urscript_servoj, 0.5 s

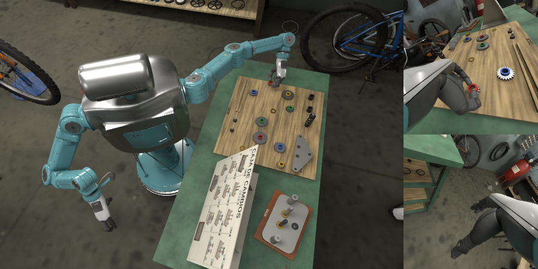R joints 31 42 -22 144 31 -107 48, 425 -226 17, -10 0 -100, 100 0 -10, 96, tips 15 -12 123, 21 106 124, 4 106 125. L joints 122 136 -91 44 112 -107 -81, -7 665 39, -1 -35 -94, -100 3 0, 8, tips 18 -30 107, 18 -62 109, 6 -44 64. Torso joints 170. Base. Camera 741 138 1026, -49 8 -87, 26 96 -6
servoj([0.5447, 0.7289, -0.3921, 2.5107, 0.5407, -1.8670, 0.8303]) # right
rq_move(0) # right
set_thumb([0.015, -0.012, 0.123]) # right
set_index([0.021, 0.106, 0.124]) # right
set_middle([0.004, 0.106, 0.125]) # right
servoj([2.1244, 2.3659, -1.5846, 0.7660, 1.9473, -1.8699, -1.4080]) # left
rq_move(235) # left
set_thumb([0.018, -0.030, 0.107]) # left
set_index([0.018, -0.062, 0.109]) # left
set_middle([0.006, -0.044, 0.064]) # left
set_torso([0.170])
set_base([0.000, 0.000, 0.0000])

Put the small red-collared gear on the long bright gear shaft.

servoj([2.1213, 2.4195, -1.5536, 0.9436, 1.9705, -1.8327, -1.2638]) # left
rq_move(255) # left
set_thumb([0.018, -0.038, 0.103]) # left
set_index([0.020, -0.052, 0.104]) # left
set_middle([0.006, -0.045, 0.063]) # left
